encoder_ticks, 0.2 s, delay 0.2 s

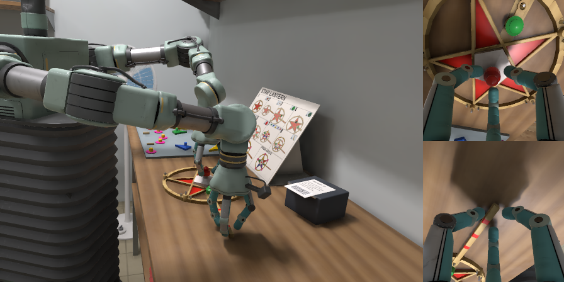R joints 89 21 -103 60 -112 93 -16, 628 -175 25, 0 0 -100, -89 -46 0, 31, tips 0 -24 147, 20 12 146, -20 12 146. L joints 102 19 -118 92 -100 78 -57, 518 81 53, 0 0 -100, -22 -98 0, 38, tips 0 27 146, 23 -13 147, -24 -13 146. Torso joints 311. Base. Camera 698 -838 418, -17 94 -28, 98 19 6
3057,2290,876,2736,770,3102,1861,31,0,-24,147,20,12,146,-20,12,146,3214,2260,708,3097,906,2940,1403,38,0,27,146,23,-13,147,-24,-13,146,311,0,0,2048

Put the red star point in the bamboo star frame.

3143,2351,882,2937,765,3162,1968,31,0,-24,147,20,12,146,-20,12,146,3284,2371,704,3246,896,2958,1453,38,0,26,146,23,-13,147,-24,-14,146,311,0,0,2048
